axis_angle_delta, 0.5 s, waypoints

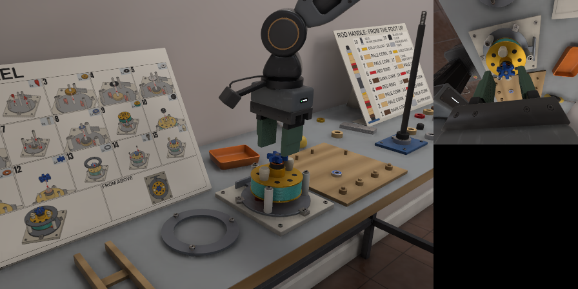R 452 266 872, 0 0 -100, 100 -8 0, 45. Base. Camera 57 778 1119, 68 -63 -36, -68 -73 -1

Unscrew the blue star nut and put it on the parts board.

position: 0.1 0.0 -2.0; rotation: -0.06 0.20 -0.98 0.1
base: 0.0 0.0 0.0
